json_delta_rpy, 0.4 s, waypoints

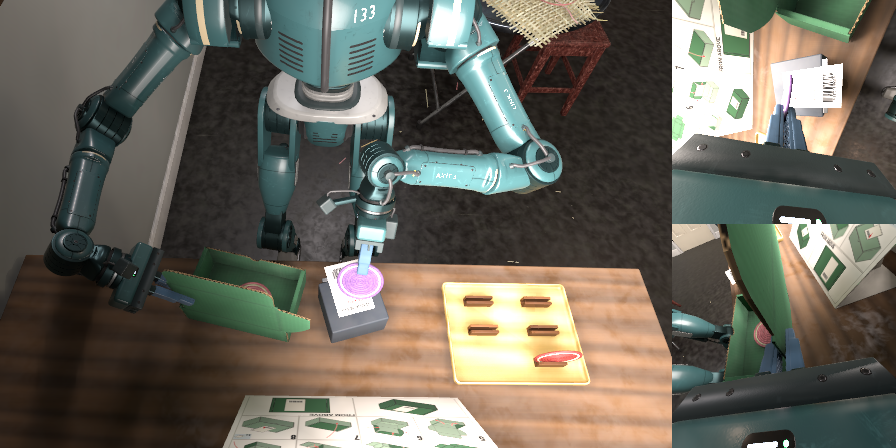R 520 -226 147, 8 81 -59, 99 -10 -1, 7. L 453 94 181, 46 -5 -89, -88 6 -46, 4. Base. Camera 814 25 939, -51 2 -86, -5 100 5

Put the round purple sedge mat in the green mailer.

{"right": {"position": {"x": -0.1, "y": -0.1, "z": 0.2}, "rotation": {"roll": 0.1, "pitch": 0.0, "yaw": 0.0}, "grip": 0.00}, "left": {"position": {"x": -23.6, "y": -141.2, "z": -26.7}, "rotation": {"roll": -0.5, "pitch": -12.8, "yaw": -3.4}, "grip": 0.00}, "base": {"forward": 0.0, "left": -0.1, "turn_left": 0.0}}
